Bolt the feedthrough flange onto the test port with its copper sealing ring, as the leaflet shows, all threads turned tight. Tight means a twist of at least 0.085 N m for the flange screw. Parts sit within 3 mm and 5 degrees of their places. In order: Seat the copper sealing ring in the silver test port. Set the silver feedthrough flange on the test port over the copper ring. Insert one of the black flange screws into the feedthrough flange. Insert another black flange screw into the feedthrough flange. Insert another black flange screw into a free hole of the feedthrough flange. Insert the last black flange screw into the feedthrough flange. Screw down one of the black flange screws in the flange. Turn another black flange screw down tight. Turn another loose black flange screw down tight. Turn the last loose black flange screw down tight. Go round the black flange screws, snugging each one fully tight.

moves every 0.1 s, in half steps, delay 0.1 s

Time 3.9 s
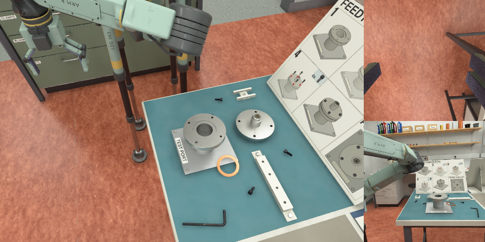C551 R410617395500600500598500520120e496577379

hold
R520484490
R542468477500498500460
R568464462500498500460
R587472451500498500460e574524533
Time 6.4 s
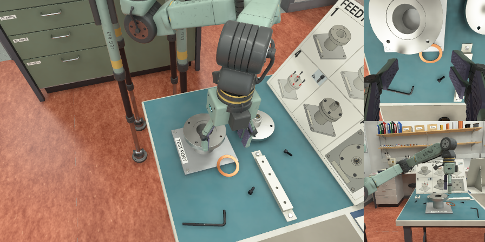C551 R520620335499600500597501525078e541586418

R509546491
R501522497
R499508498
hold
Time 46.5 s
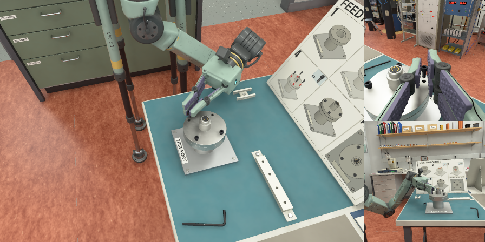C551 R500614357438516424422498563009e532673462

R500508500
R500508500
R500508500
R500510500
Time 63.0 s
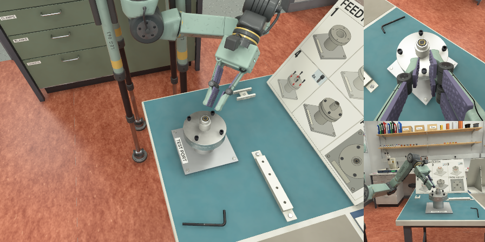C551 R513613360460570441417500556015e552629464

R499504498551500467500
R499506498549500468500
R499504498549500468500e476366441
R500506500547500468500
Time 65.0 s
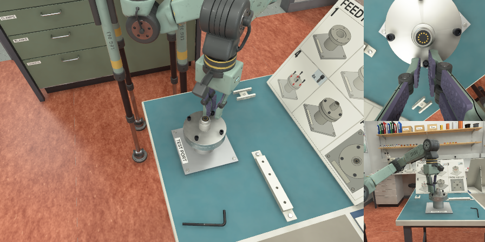C551 R513619359500600500417500556013e546584438

R505500515
R480500496
R469500477
R477500471
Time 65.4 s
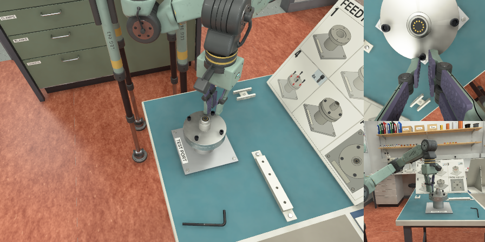C551 R514619361501600500417500555013e547584441

R494500483
R518500505
R531500523
R525500528
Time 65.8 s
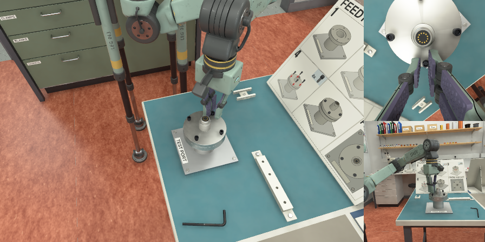C551 R513619359500600500417500556013e546583438

R505500515
R481500493
R469500477
R475500472
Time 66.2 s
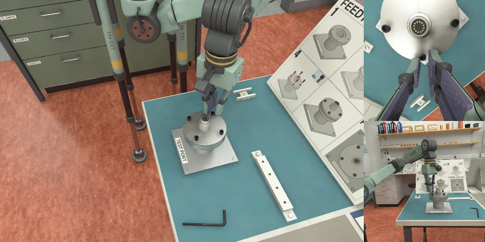C551 R513619361500600500417500555013e547584441

R495500485
R520500504
R531498523
R523498529
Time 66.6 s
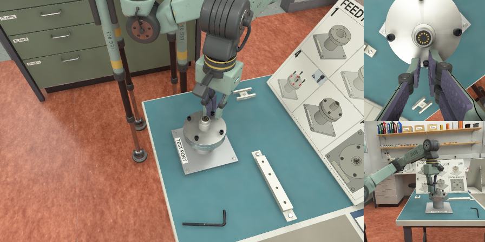C551 R513619359500600500417500556013e546584438

R507498519
R483500497
R469500477
R475500472
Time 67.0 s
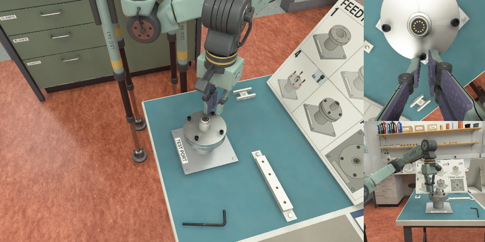C551 R514619361500600500417500555013e547584441

R495500485
R520500504
R531500523
R523500529
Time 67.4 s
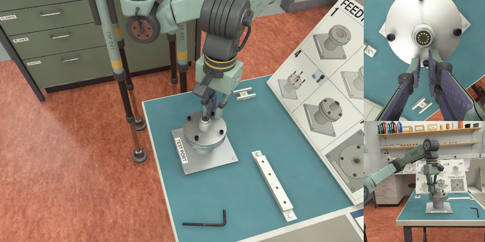C551 R513619359500600500417500556013e546583438

R506500517
R482500495
R469500477
R475500472
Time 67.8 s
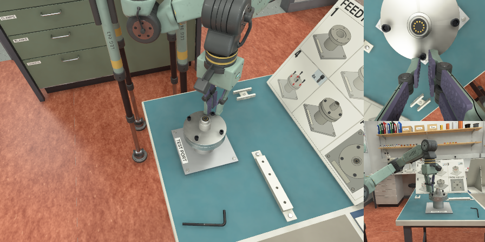C551 R514619361500600500417500555013e547584441

R495500485
R520500504
R531498523
R525500528
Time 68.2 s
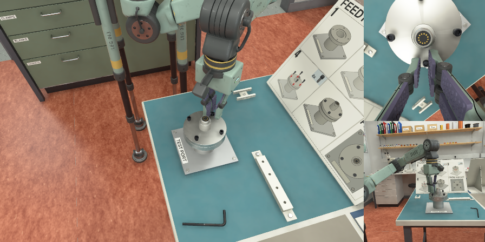C551 R513619359499600500417500556013e546583438

R506500517
R482500495
R469500477
R475500472
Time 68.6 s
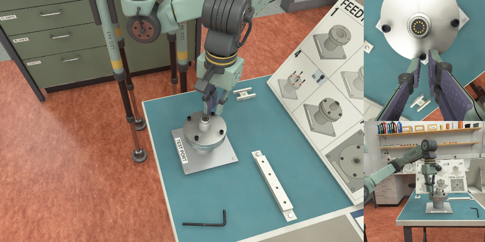C551 R514619361500600500417500555013e547584441

R495500485
R520498504
R531498523
R526500530
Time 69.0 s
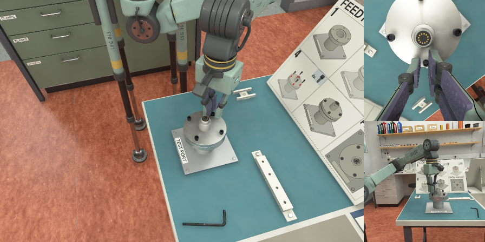C551 R513619359500600500417500556013e546583438

R508502516
R488502494
R482502482
R486500480
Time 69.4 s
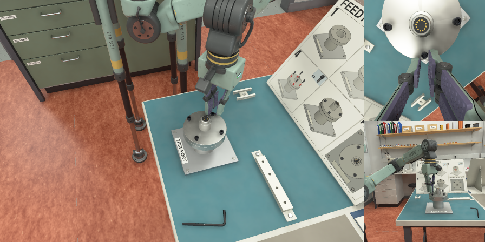C551 R514619361500600500417500556012e547584442

R494498487
hold
R500500500
hold
R501500502
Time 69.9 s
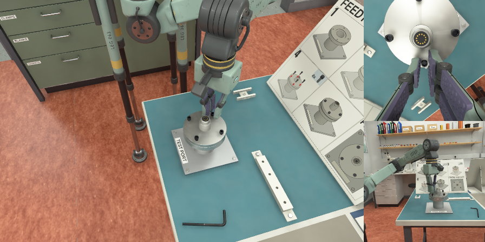C551 R513619359500600500417500556012e546583438

R501500511
R499500516
R490500498
R482502482
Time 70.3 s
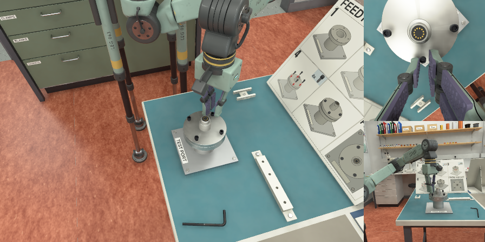C551 R513619360500600500417501556013e546583440

R498502486
R520502504
R531500523
R524500531
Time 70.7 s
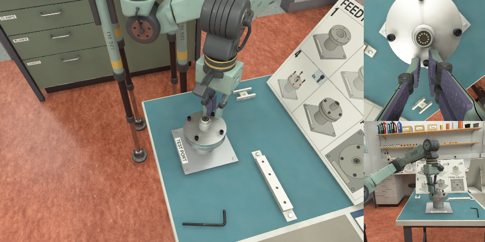C551 R513619359499600500417500556013e546583439

R508502516
R488500494
R481500480
R485500478
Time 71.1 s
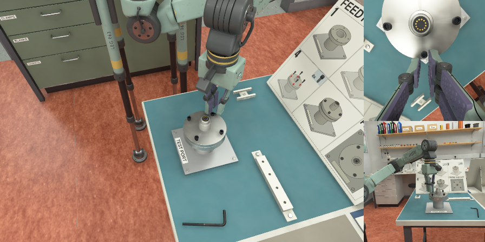C551 R514619361500600500417500556012e547584442

R493500486
hold
hold
hold
R500480500500496500500
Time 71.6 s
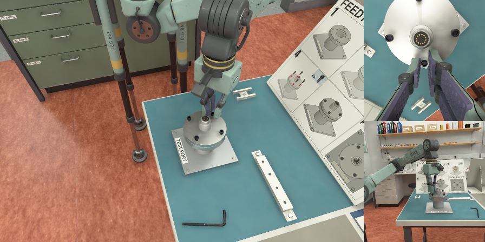C551 R513619359500600500417500556012e546583438

R498458496500486500504
R490436485500460500500
R482428473500434500500
R475440463500418500500
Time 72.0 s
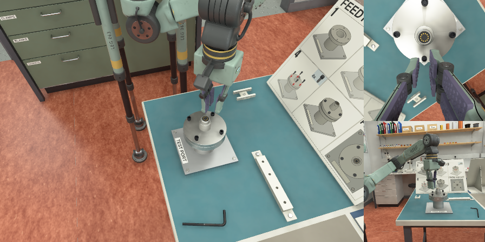C551 R512611357500600500410500543016e543578437

R472466456500412500500e469466459
R470492452500410500500e480492450
R471516454500410500500e488508452
R474544459499412498500e501528455
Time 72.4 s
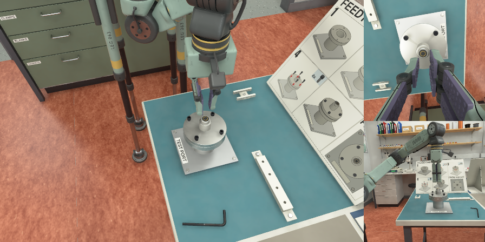C551 R506602348500600501402500480016e536569428

R479564466499420498500e507532468
R487566477498446501500
R495552494498474501500
R500534500
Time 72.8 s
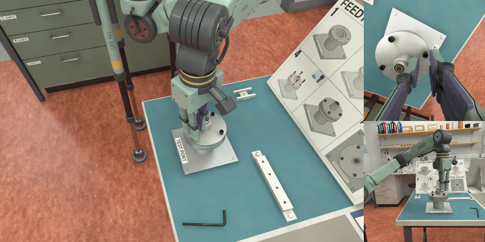C551 R501614341500600501427500431016e536574421

R500518500500498500500
R500508500
hold
hold
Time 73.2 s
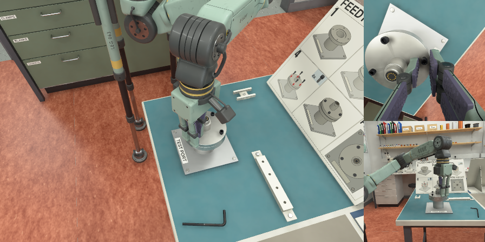C551 R501619341500600501431500428016e537576421

hold
R495500498500500500497
R493500495
R506500484
R518500478
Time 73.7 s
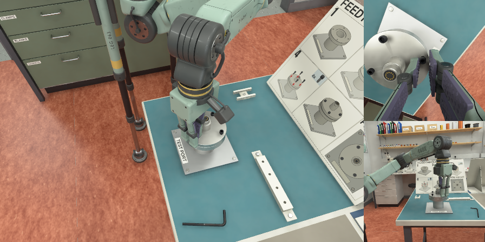C551 R500619341500600501431501428014e537576421

R513500496
R497500521
R483500533
R475500527
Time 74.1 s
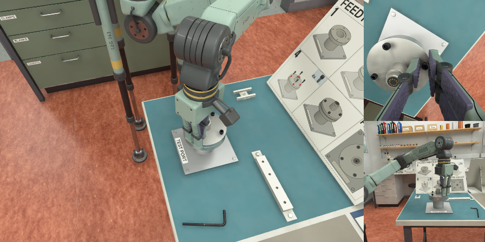C551 R502619340500600501431500428013e538576421

R487500506
R501498479
R517500467
R525502473500500500500
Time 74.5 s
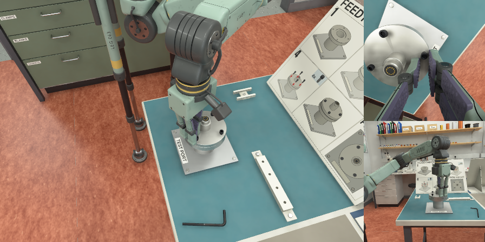C551 R500619341500600500431500428013e537575421

R514500493
R499500521
R483500535
R476500529
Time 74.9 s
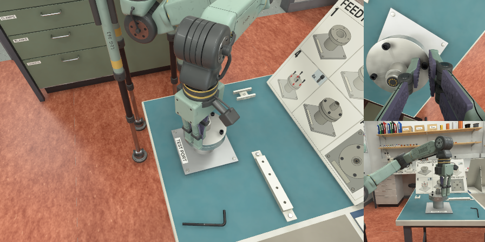C551 R502619340500600500431500428013e538576422

R487498506
R503500479
R517500465
R524502471
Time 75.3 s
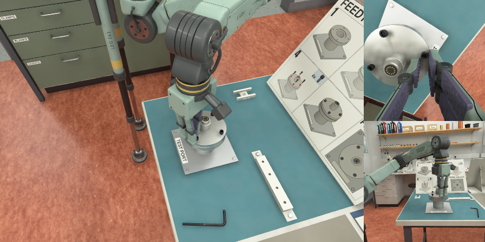C551 R500619341500600500431500428013e537575422

R513500496
R497500521
R483500535
R477500527
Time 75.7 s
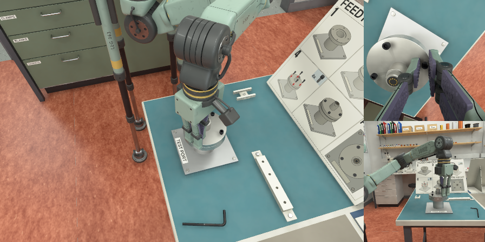C551 R502619341500600500431500428013e538575422

R482500509
R500498482
R517500467
R524502471
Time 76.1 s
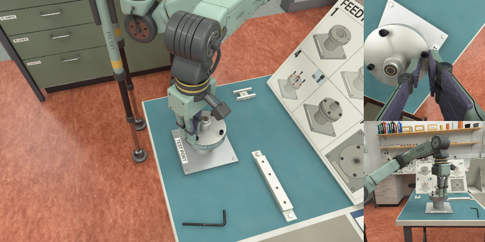C551 R500619341500600500431500428013e537575422

R514500493
R499500521
R483500535
R476500529
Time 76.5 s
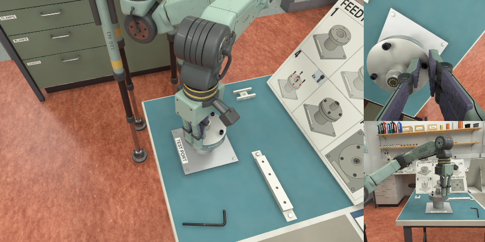C551 R502619340500600500431500428013e537575422

R486500507
R503500479
R517500465
R524500471
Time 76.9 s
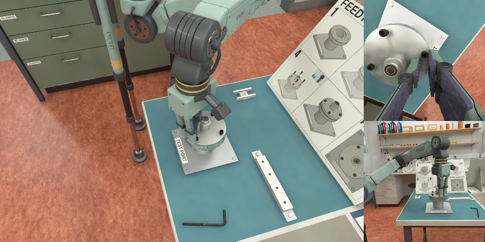C551 R500619341500600500431500428013e537575422

R515500495
R499500521e511506519
R483500535
R475500527
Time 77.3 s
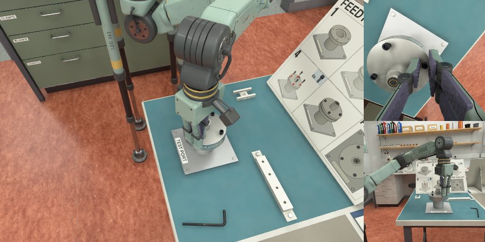C551 R502619340500600500431500428013e538576422

R484500508
R501500479
R517500467
R525500473
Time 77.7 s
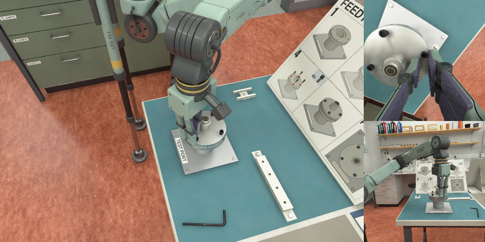C551 R500619341500600500431500428013e537575421

R514500493
R499500521
R483500535
R476500529
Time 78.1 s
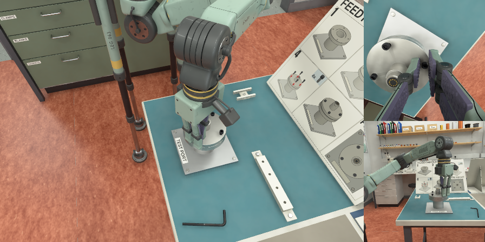C551 R502619340500600500431500428013e538576422

R484500508
R501500479
R517500467
R525500473
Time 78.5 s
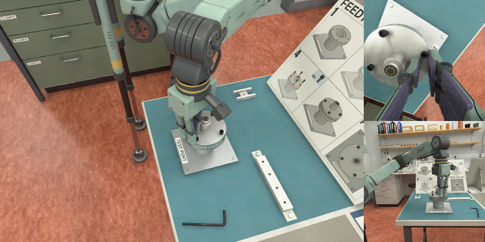C551 R500619341500600500431500428013e537575422

R514504493
R499502521
R483500535
R476498529
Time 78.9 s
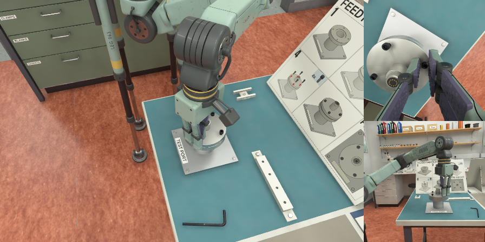C551 R502619340500600501431500428013e538576422

R484498508
R495500485
R516502468
R526502472
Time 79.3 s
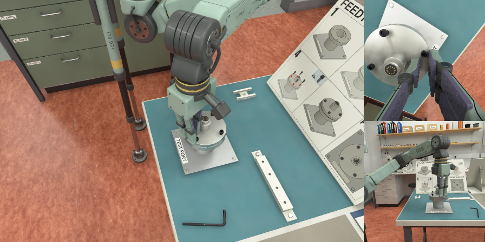C551 R499619341500600500430500428013e537575422

R516502492
R499502521
R483500535
R476498529
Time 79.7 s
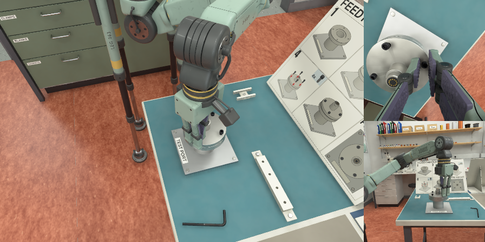C551 R502619340500600500431500428013e538575422

R486502511
R503502488
R514502478
R518502482
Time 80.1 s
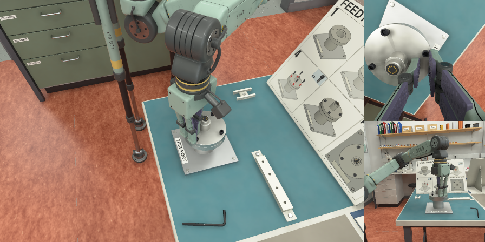C551 R500619342500600499431500428013e538575423

R512498492
hold
R500500500
hold
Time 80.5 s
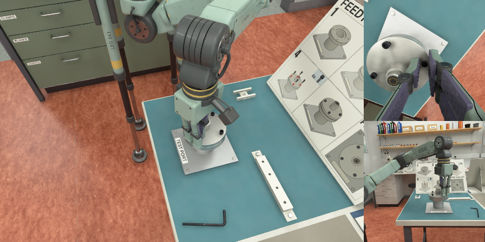C551 R502619340500600500431500428013e537575421

hold
hold
R501500502500500500487
hold
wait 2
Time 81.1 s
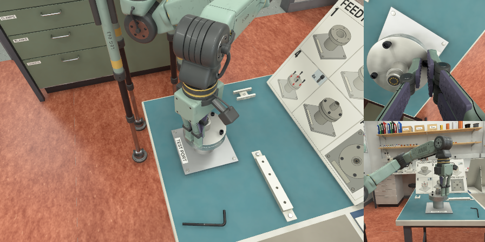C551 R502619340500600500430500428006e537575421

hold
hold
R500502500500502500500
R500502500500518500500
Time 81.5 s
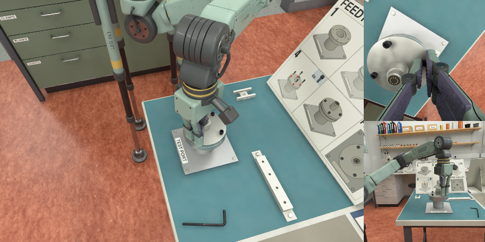C551 R502619340500600500430500428005e537575421

R500502500500534500500
R500502500500540500500
R500502500500542500500
R500502500500542500500
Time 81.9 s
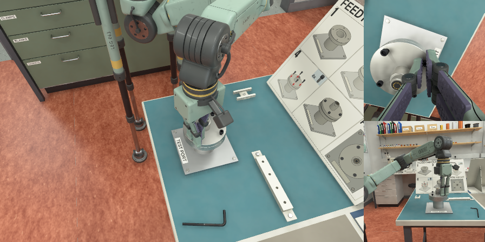C551 R502619340500600500415500447004e538577421

R500502500500540500500
R500502500500530500500
R500502500500520500500
R500502500500516500500
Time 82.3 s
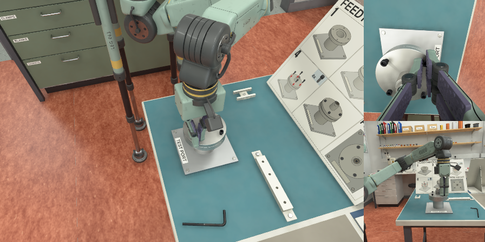C551 R502619340500600500405500470004e539580420

R500502500500514500500
R500502500500514500500
R500502500500514500500
R500502500500514500500
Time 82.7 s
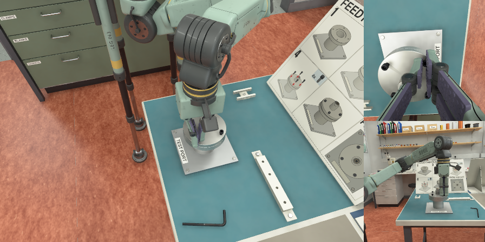C551 R502619340500600500402500480004e539581419

R500502500500514500500
R500502500500514500500
R500502500500514500500
R500502500502516499500
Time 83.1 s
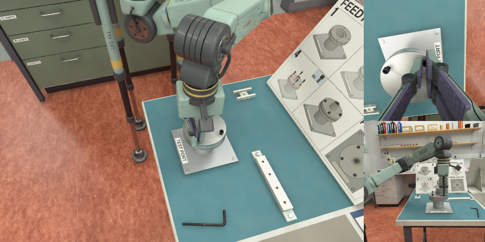C551 R503619340500600500400500490004e539582419

R500502500502514499500
R500502500500512500500
R500502500500510500500
R500502500500508500500
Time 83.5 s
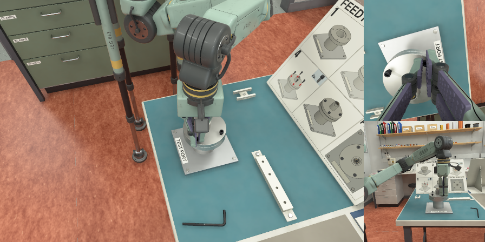C551 R503619340500600500400500500004e539582418

R500502500500508500500
R500502500500508500500
R500502500500508500500
R500502500499508498500
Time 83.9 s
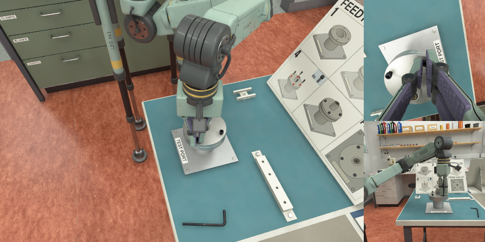C551 R503619340500600500400500505004e540583418

R500502500499508498500
R500502500500508500500
R500502500500508500500
R500502500500508500500
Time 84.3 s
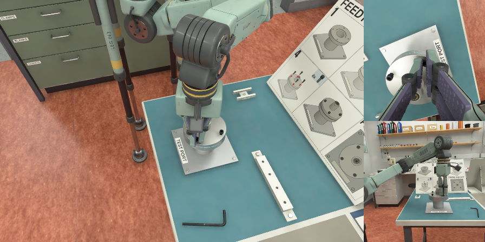C551 R502619340500600500401500511004e540583418

R500502500500510500500
R500502500500514500500
R499502498500520500500
R499502498500522500500
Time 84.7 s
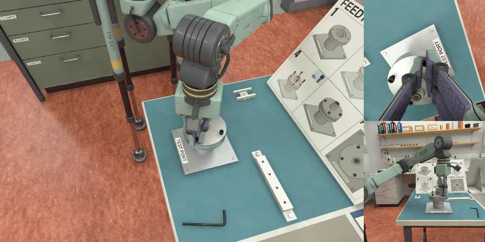C551 R502619340500600500402500520004e540584418

R500502500500522500500
R500502500500518500500
R500502500500512500500
R500502500500508500500
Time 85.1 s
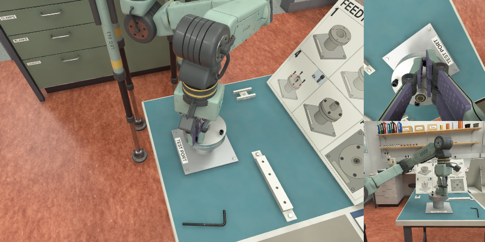C551 R502619340500600500406500534004e540585417

R500500500500508500500
R500500500500508500500
R500500500500508500500e498494501
R500500500500508500500e497488504
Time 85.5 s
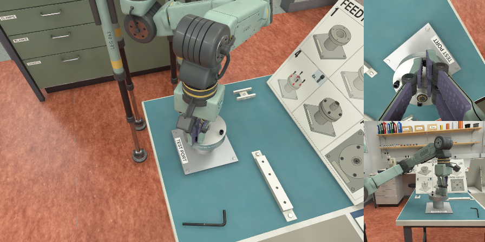C551 R502619340500600500408500539004e540586417

R500500500500508500500e497488504
R500500500500510500500e497490504
R500500500500510500500
R500500500500508500500
